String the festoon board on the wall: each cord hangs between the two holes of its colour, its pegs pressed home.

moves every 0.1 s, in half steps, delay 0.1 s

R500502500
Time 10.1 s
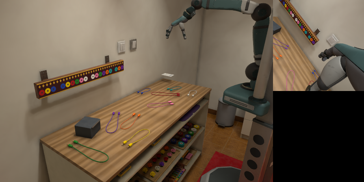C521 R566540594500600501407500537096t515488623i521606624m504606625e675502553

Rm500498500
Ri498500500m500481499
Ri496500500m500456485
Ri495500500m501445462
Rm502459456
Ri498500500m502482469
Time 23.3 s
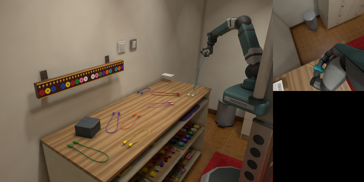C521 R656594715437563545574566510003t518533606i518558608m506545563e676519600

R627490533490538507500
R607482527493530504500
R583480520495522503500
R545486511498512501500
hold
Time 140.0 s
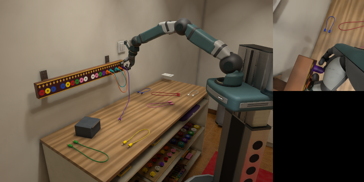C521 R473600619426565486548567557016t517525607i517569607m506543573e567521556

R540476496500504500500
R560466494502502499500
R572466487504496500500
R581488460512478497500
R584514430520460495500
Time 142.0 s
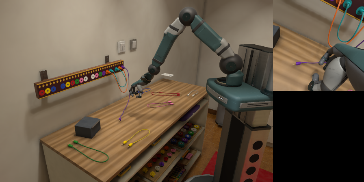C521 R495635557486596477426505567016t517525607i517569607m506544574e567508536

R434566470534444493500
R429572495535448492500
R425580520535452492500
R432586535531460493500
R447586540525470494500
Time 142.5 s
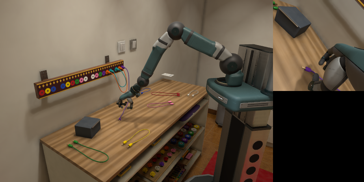C521 R478654554498600505403497524016t517525607i517569607m506544574e552528534

R468574532515484498500
R485558518506494499500
R495532508
R499512503
R501502502501500502500
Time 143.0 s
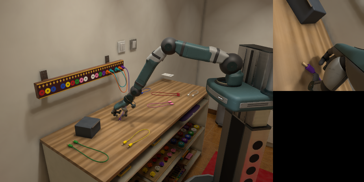C521 R470671560501599517400499509016t517525607i517569607m506544574e546546537

hold
hold
R500502496504494500500t500502500i500499500
R498504489507488500500t501506498i501494498m500500499
R499512487509486499500t500503500i500497500m500500501
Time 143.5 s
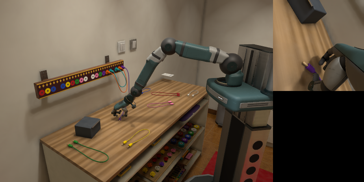C521 R470671560500598519400499507015t517526607i517568607m506544574e546546537

R499520487509488499500t500509497i501492497m500500499
R499526491t500499501i500501501m500500501
R501526497t501504498i501494498m500500499
R500516500500500500500t500496501i499503502m500500501
hold
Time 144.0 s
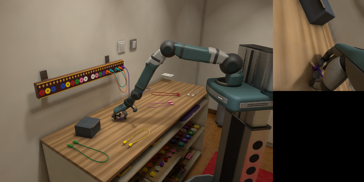C521 R470675558498597524400499499007t518531605i518563606m506544574e545550536

Rt499496502i499505502
Ri500502501
R500502500t500504500i500495500
hold
R500500500i501495500
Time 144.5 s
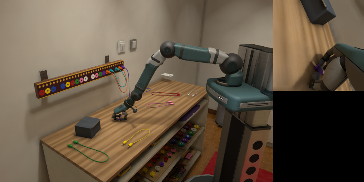C521 R470676558498597524400499499008t517530606i518563608m506544575e545551536

Rt500503500i501495500
Rt500498500i500499499
Rt500500499i500498498m500500497
hold
R500502500493508500500t500503499i500498500m500500497
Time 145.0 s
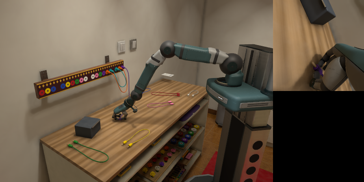C521 R470676558498597524400499499005t517531606i518560607m507544573e545550536

R500504500484520501500m500500497
R500504500476530503500m500500497
R501504502473536505500i501497499m500500497
R503504501471540506500
R503504501470542509500
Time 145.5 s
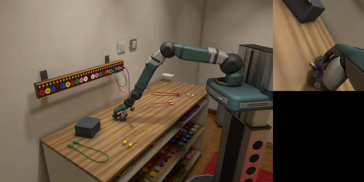C521 R470676557500600506403498523004t517533606i518560608m507544568e545551537

R503504501470544512500
R501504502469544514500
R501506502471542518500
R503506501472542520500
R502504499471540522500
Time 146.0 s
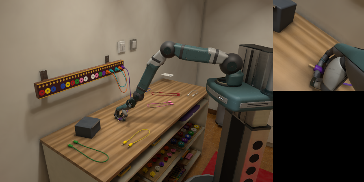C521 R470676556481596479422498562004t517533606i519559608m507544568e546551539

R502506499472538527500
R502506499474536530500
R503506501477532531500
R500506500479524527500
R500506500485518521500
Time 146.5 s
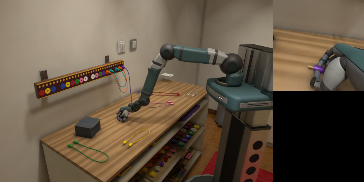C521 R469676556452582469443499582004t517533606i519559608m507544568e545554539

R500504500492508514500
R500504500499502506500
hold
hold
hold
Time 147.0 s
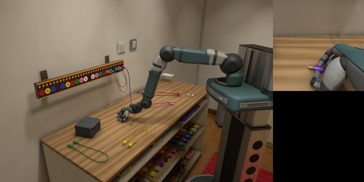C521 R469676556444576468449498586004t518533606i519559608m507544568e545557539

hold
hold
R499476498t500503499i500495498
R501444497t501506497i501492496m500500499
R504410495502498496500t501510495i502489494m500500498
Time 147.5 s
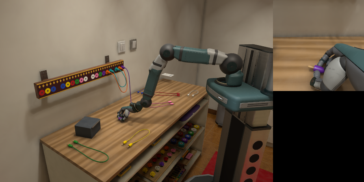C521 R469672556444576468449498586003t517533606i518559608m507544568e545555539

R511388491503494493500m500500497
R515372486506492491500t501511495i502489494
R518366484508490490500m500501498
R518366484507490489500m500501498
R516366481505492490500
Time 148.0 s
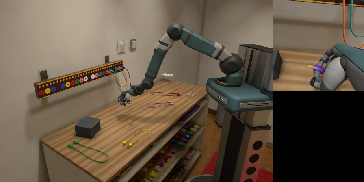C521 R473641553451581469444498583003t518533606i519558608m507544564e554526536

R512368474499496494500
R504374465487504498500
R496396451471516499500
R490422445458528500500
R476440472452538499500
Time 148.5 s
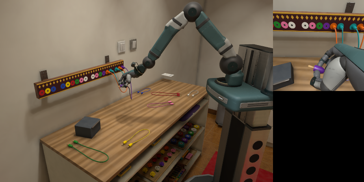C521 R475609544451578460448511585003t518533606i519558608m507545563e572502527

R464450510453544496500
R457460541456548494500
R451466554459550495500
R446474554460552496500
R448482549461552498500
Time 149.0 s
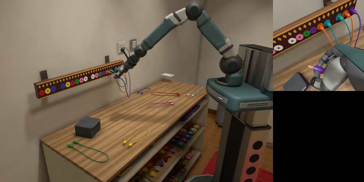C521 R464596550435562456488548587003t518533606i519558608m507545563e573500527

R457492545461554498500
R467502542463554497500
R485510544466554498500
R496516551468556498500
R490522565472552501500
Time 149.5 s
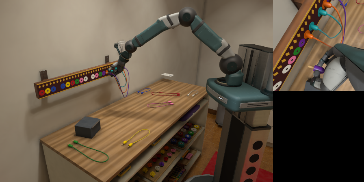C521 R454595562418551474527574561003t518533606i519558608m507545563e566507531

R479526572479544501500
R471524560488528500500
R470518542496514500500
R482508520
hold
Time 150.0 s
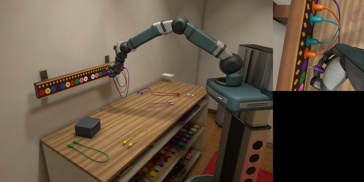C521 R448600577413549491542582540003t518533606i519558608m507545563e559518537

hold
hold
hold
hold
R498502501502496496500
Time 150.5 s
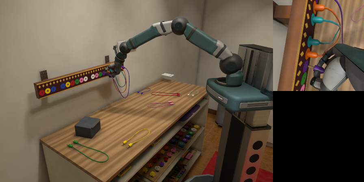C521 R448600578413548491541582541003t518533606i519558608m507545563e559519538

R498504501503492493500
R497504502504490491500
R497504502504488491500
R498504501505488492500
R499502503503490493500
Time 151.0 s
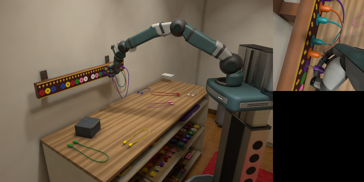C521 R447600578417554485543578546003t518533606i519558608m507545563e558521538

R498502504
R495502503
R493502504
R494502506
R496502505
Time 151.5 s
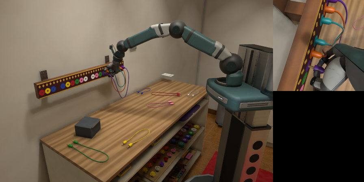C521 R446600579419556483543576548003t518533606i519558608m507545563e556524539

hold
hold
hold
hold
hold
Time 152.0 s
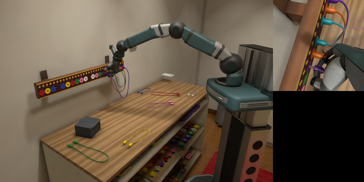C521 R446600579419556483543576548003t517533606i519558608m507545563e556524539

Rt502517490i503483490
R498500501t503525483i505477483
Ri505476483
R498500504t504526483i505476482
R494500506
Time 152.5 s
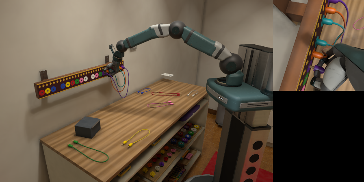C521 R446600579419556483543576548002t517534606i518558608m507545563e556525539

R491500508t504526482
R489502509
R488502512500500500500
R489502509
R491500508
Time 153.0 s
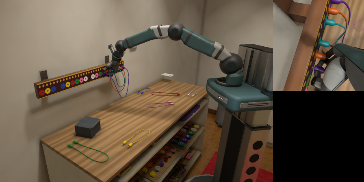C521 R445600580419557483543576548002t516534606i518558608m507545563e555527540

R489502509
hold
hold
R495502503t505525483i506475482
R500502500t504518490i504482488m500500502
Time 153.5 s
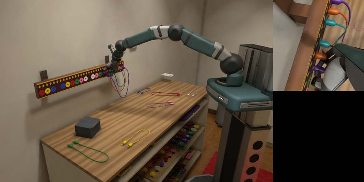C521 R444600581419556483543576548002t516535606i518559608m507545563e555528540

R502502499t502503497i501497496m500499507
R501502497t501493501i499509499m500500508
R509502492t501491500i499511500
R520502483500498500500t501490501i499510501m500500505
R524498478t500495500
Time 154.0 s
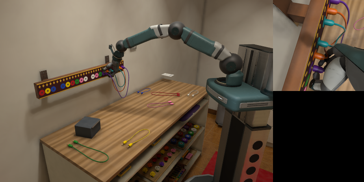C521 R446600580419556483543576548013t517527607i517567607m507545571e556525540

R522496475500498500500t500499500i500501500
R508492479499498498500i500499500
R497484483499496498500i500498500
R493484488
R495488491500498500500
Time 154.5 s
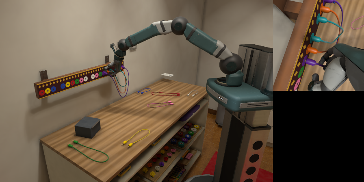C521 R449597574420556481542576549017t517525607i517569608m507544574e559519537

R490494499
R485498507
R482502513
R481502514
R479502515
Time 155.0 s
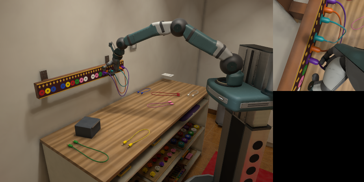C521 R447596574420557481543576549016t517525607i517569607m507544574e557521537

R475502517501500502500i500499501
hold
R478502518502500503500i500498502
hold
hold
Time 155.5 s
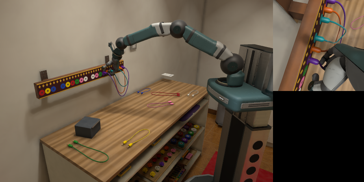C521 R446596575420557482544576548016t517525607i517569606m507544574e556523538

Ri500498503
hold
Ri500498503
R479504508i500497501
hold
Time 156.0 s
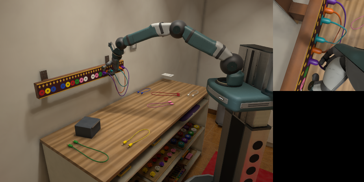C521 R446596576420557482544576548016t517525607i517569608m507544574e556524538

R477502509i500497501
R475502513
R473502514
hold
Ri501496501
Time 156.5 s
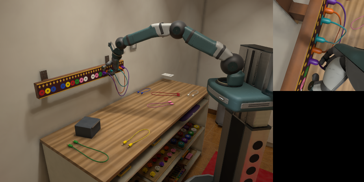C521 R446596576420558482544576548017t517525607i517570608m507544574e556525538

hold
hold
Ri501496501
hold
hold
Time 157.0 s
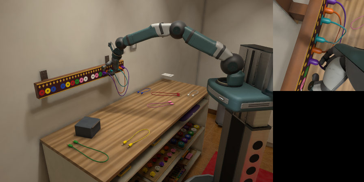C521 R446596576420558482544576547017t517525607i517570608m507544574e556525538

hold
Ri501495500
hold
hold
hold
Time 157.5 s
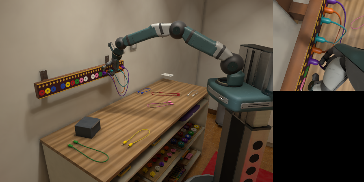C521 R446596576420558482544576547016t517525607i517569607m507544574e556525538

Ri501495501
hold
hold
hold
hold
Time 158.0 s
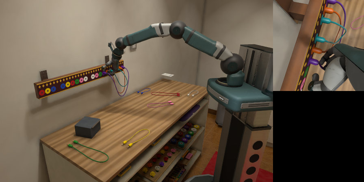C521 R446596576420558482544576547016t517525607i517569607m507544574e556525538

hold
hold
hold
Ri501494501
hold
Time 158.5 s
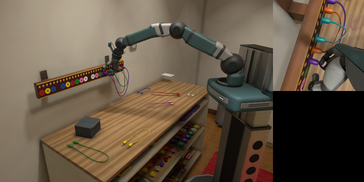C521 R446596576420558482544576547016t517525607i517569607m507544574e556525538

hold
hold
hold
R497500502
R518498496
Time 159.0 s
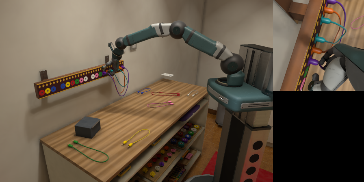C521 R446596576420557482544576547016t517525607i517569608m507544574e556525538

R542492503502498503500
R562480513503502501500
R582474522506496499500i500502499
R594476531511488498500i499504499
R608482542518478498500
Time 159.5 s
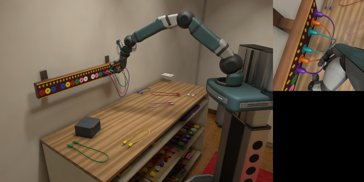C521 R461591579419557483542575551014t517525607i518565608m507544574e566510537

R618492550524470497500i499503500
R622504557529466494500
R619516560531464490500i500501500
R617524560533464489500
R614530559535466488500
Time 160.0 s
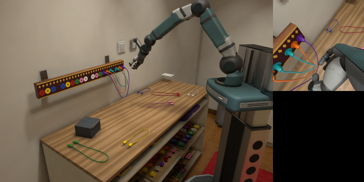C521 R492592593428566476526557578016t517525607i517569608m507544574e584496538

R614538559534468486500
R612544560534470483500
R609548560533470482500
R608552558532472480500
R607556556532474480500
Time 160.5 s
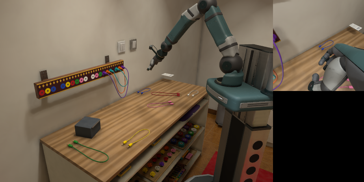C521 R522603608445581481506527596016t517525607i517569608m507544574e595493543

R607558556533476477500
R605558555532476476500
R605560555533476473500
R605558555532476471500
R606560554529478468500
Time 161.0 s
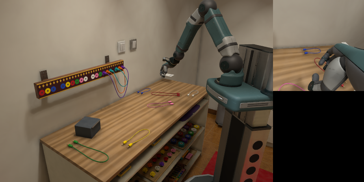C521 R550618622468595498486498599016t517525607i517569608m507544574e599496554

R605560555528478466500
R604560554529478463500
R604558554528478462500
R605558553527478460500
R606560554526480458500
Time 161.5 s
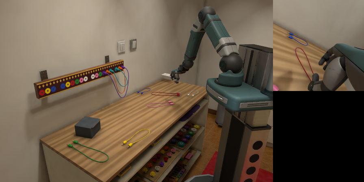C521 R578634638498598519462481591016t517525607i517569608m507544574e604506569

R606560554525480457500
R604560554523480453500
R604562554522480451500
R602566552520482452500
R599570550518484453500
